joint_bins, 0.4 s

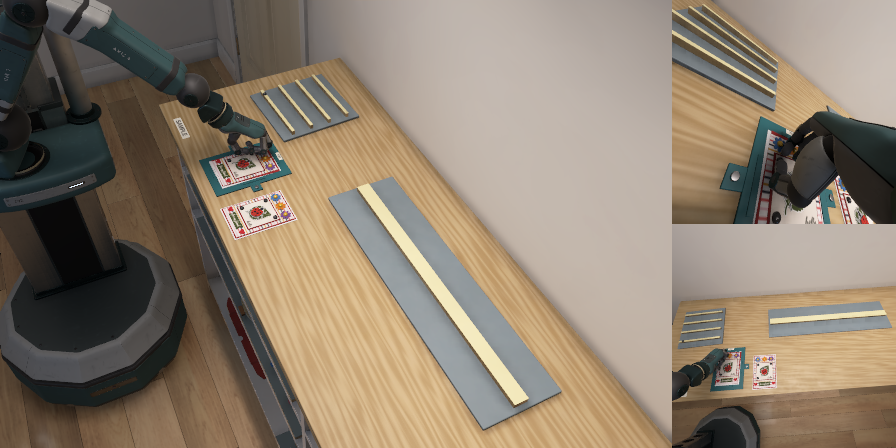R joints -68 22 113 9 0, 256 518 7, 0 0 -100, 37 93 0, 3, tips 18 34 106, 18 60 108, 7 43 73. Torso joints 470. Base. Camera 1446 180 1063, -62 29 -73, 43 90 0

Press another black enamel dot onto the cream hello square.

128 126 127 131 128 7 128 128 128 128 128 127 128 128 129 128 128 128 128
